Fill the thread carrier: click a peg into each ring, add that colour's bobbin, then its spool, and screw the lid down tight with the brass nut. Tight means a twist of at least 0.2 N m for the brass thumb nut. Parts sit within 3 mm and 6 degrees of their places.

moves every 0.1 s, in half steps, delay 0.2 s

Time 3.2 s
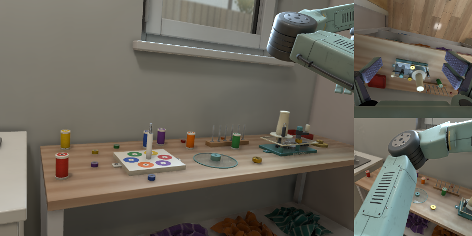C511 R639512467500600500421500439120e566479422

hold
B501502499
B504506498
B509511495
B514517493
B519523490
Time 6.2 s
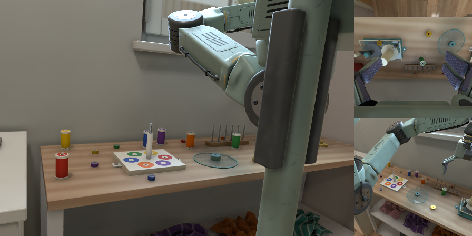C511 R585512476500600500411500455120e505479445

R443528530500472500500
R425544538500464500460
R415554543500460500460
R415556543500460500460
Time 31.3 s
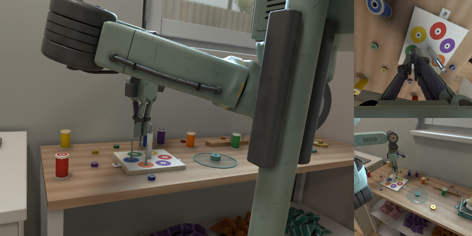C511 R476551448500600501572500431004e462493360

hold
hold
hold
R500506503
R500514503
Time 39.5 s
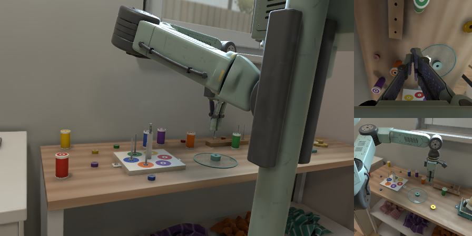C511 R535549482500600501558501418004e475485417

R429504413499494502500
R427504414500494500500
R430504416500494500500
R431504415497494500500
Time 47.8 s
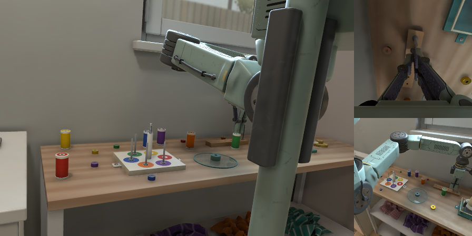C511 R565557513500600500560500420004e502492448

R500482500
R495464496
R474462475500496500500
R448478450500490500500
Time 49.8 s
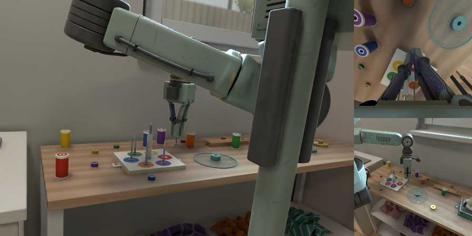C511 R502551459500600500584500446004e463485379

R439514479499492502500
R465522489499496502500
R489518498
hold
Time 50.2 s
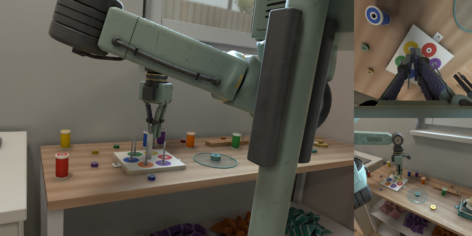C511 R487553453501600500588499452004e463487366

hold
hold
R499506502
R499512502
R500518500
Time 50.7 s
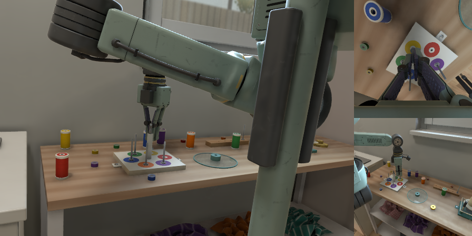C511 R486554453500600500588500452004e463488365

R502518501
R500520500
R500524500
R500522500
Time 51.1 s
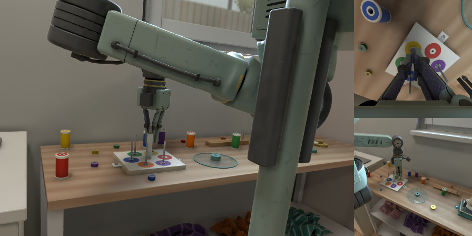C511 R486556453500600500588500452004e462489366

hold
hold
R500508500
R500502500
R500500500
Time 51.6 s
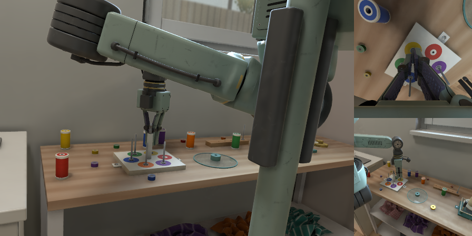C511 R486558453500600501588500452004e462490366

R500498500
hold
hold
R500498500500500500511
hold
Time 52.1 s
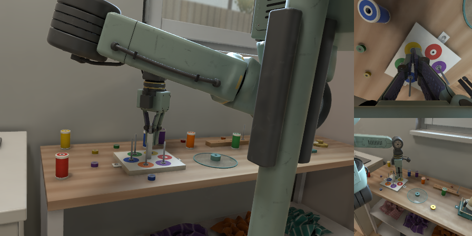C511 R486558453500600500588500452004e462490366

hold
hold
hold
hold
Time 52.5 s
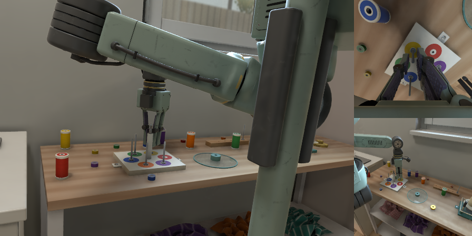C511 R486557453500600500588500452017e462490366

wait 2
R500478500
R502452501
R509422508
R524412518
R551432539
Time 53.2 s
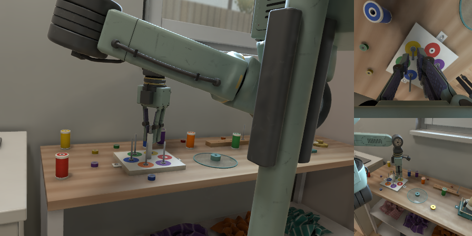C511 R486553453500600500588500452017e463488365

R574464555500502500500
R587490564500504500500e501506598
R592500568e500526608
R590506567500502500500e510516608
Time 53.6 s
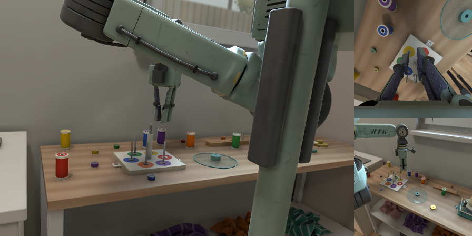C511 R495540460500600500588500452017e465480374

R590506567500502500500e521498602
R589506565500504500500
R592506568
R590504567
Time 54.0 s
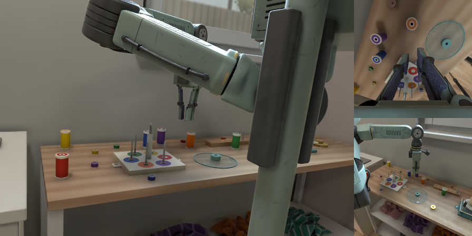C511 R514540473500600500587500450017e467482396

R589504565501502498500
R589504565501504498500
R590506567
R590504567503502500500
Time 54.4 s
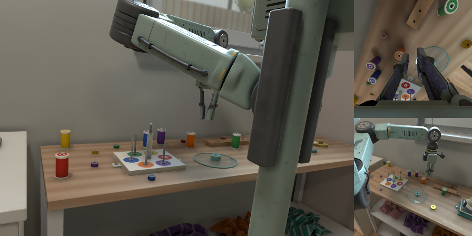C511 R532541487500600499586500449017e476481417

R590504567503502500500
R589504565502504501500
R590506567
R584506564501502498500
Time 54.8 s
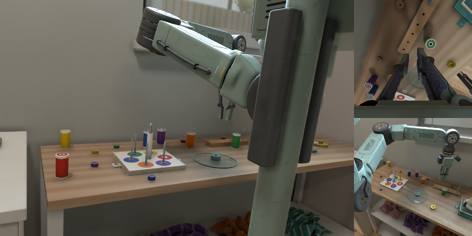C511 R550542500500600500585500447017e489482434

R577506558501502498500
R550514537
R527522521
R508518509
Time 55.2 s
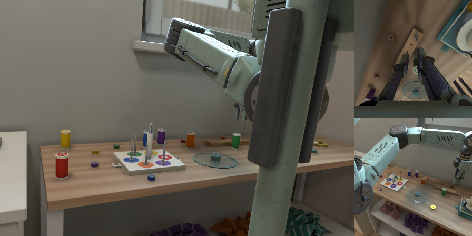C511 R568543513500600499584499446017e506484448

hold
hold
hold
hold
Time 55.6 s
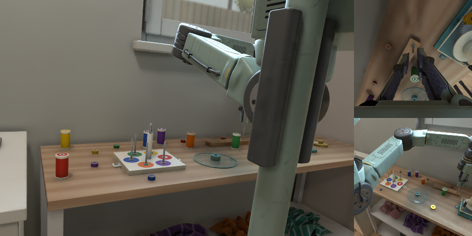C511 R572546516500600499584500445017e510486451

R500514500
R500528500
R498542499
R498542499
R498538499
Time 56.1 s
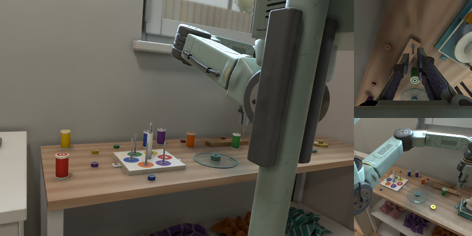C511 R572549516500600500584500445017e509487451

R500530500
R500516500
R500506500
hold
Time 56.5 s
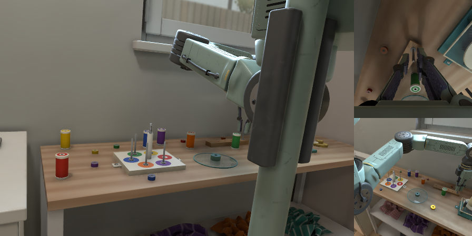C511 R572556516500600500584500446017e508491452

R500500500500502500483
hold
R500500500500500500500
hold
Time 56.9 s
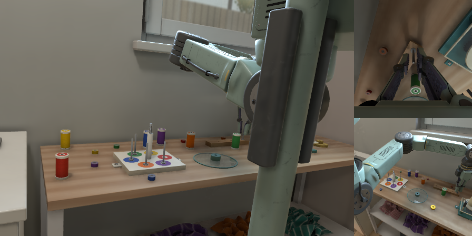C511 R572557516500600500583500445014e508491452

hold
hold
hold
hold
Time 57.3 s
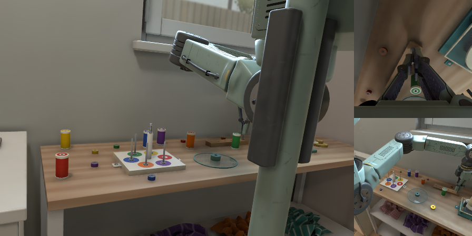C511 R572557516500600500584500445004e508491452

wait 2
R500480500
R497462497
R469454487
R438464474
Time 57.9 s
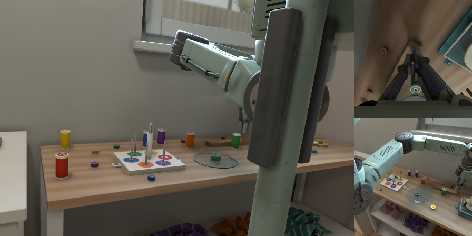C511 R572555516500600500584500445004e508491452

R414480458
R405494448
R404502439
R405504432
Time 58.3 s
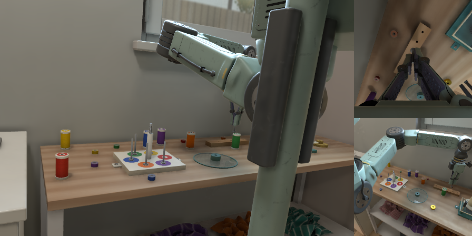C511 R559549510500600501584500445004e499486445

R410504423
R416504420
R420504415
R424504414
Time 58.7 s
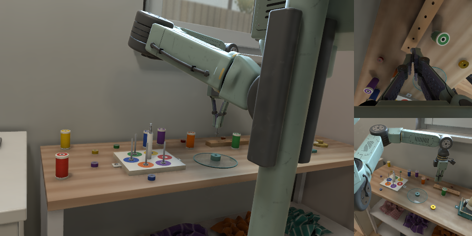C511 R540549495500600501584500445004e483485429

R425504412
R424502414
R422504412
R424504411e465514384
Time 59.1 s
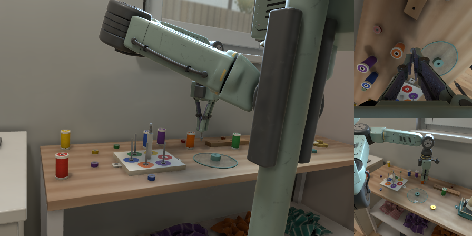C511 R524550478500600501584500445004e471484408

R427504414
R425504415
R428502418
R434504423
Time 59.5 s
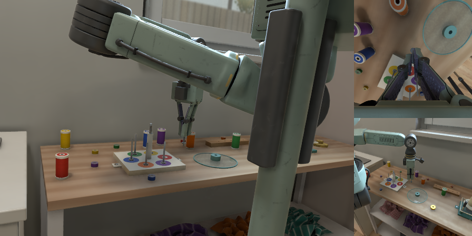C511 R509551460500600501584500445004e464486384

R453514447
R474522472
R492518491
R497508497
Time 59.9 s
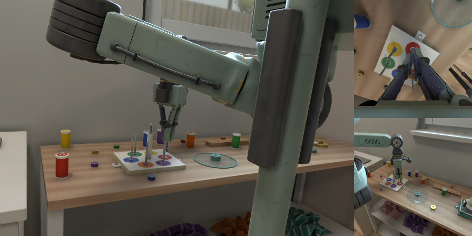C511 R497553446500600500584500445004e463489363

hold
hold
R502506501
R502514501
R500518500
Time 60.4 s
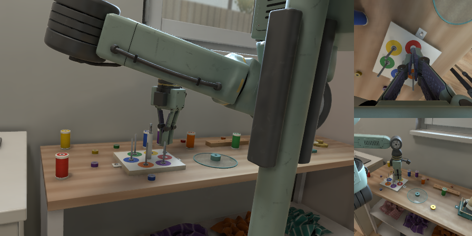C511 R496554446500600500584500445004e463490362

R500518500
R500520500
R500524500
hold
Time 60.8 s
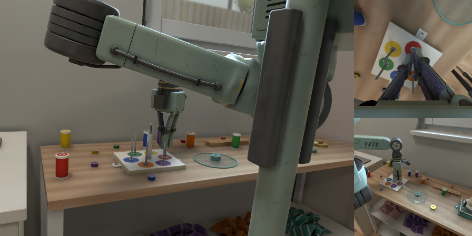C511 R497556446500600500584500445004e462491362

R498516499
hold
hold
R500508500
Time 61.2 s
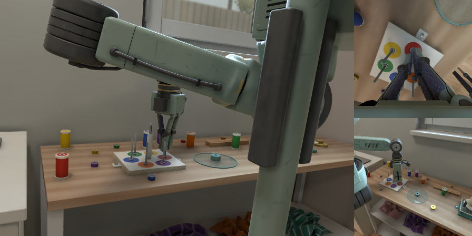C511 R497558446500600500584500445004e462492362

R500502500
R500500500
R500498500
hold
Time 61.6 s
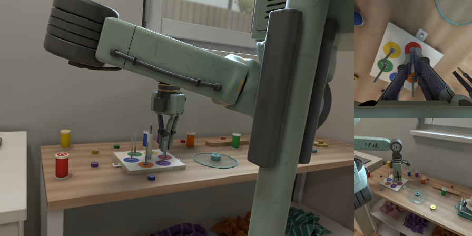C511 R497558446500600500584500445004e462492362

hold
R500498500500500500511
hold
hold
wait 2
